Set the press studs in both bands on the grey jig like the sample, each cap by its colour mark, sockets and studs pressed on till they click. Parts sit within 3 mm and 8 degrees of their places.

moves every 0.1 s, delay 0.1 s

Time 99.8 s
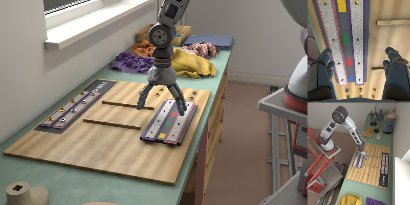C524 R507627528500600500404500528126t519426646i518574647m482574647r482426647e550481517

R500500501t500511500i500495500m500496500r500504500
R501500504t500513500i500492500m500493500r500508500
R502500508t500511500i500490500m500490500r500510500
R503500510t500507500i500490500m500490500r500510500
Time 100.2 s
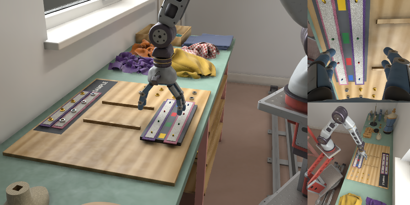C524 R507627530500600500404500528111t519439647i518566647m482566647r482434647e550481518

R504500513t500505500i500489500m500489500r500510500
R504500517t500504500i500489500m500489500r500511500
R505500519t500504500i500489500m500489500r500511500
R505500519t500505500i500489500m500489500r500511500
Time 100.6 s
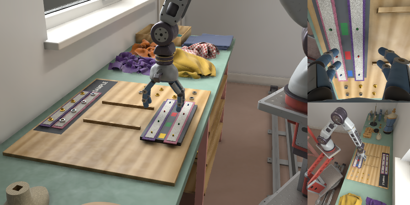C524 R509627537500600500404500528092t519445647i518553647m482553647r482447647e552481522

R505500519t500506500i500489497m500489498r500511497
R505500519t500507500i500489492m500489493r500511492
R505500518t500508500i500489488m500489489r500511488
R505500518t500508496i500490487m500490486r500511487
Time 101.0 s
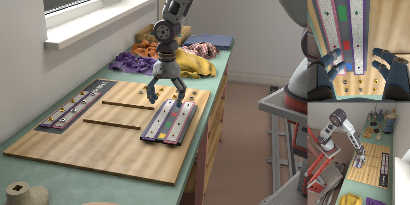C524 R511627545500600500404500528069t519453647i518538640m482538641r482462640e553481527

R504500519t500509493i500490491m500490490r500510491
R505500519t500508490i500490495m500490494r500510495
R505500518t500509488i500490498m500490498r500510498
R505500518t500510490i500494499m500494499r500506499
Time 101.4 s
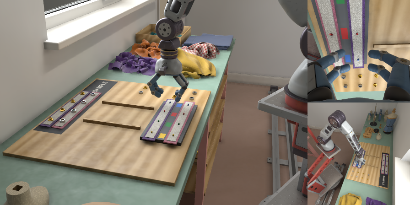C524 R513627553500600500404500527046t519464636i518526631m482526631r482474631e555482532

R505501519t500509494i500495500m500495500r500505500
R505500519t500507498i500497500m500496500r500503500
R505500519t500506500m500497500
R505500518t500505500
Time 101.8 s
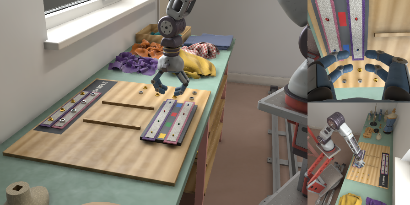C524 R515627562500600500404500527031t519474631i518521631m482521631r482479630e557483537

R505501519
R505500519t500503498i500496498m500496498r500504498
R505500519t500501500i500499500m500499500r500501500
R505500518t500501500i500498500m500498500r500502500
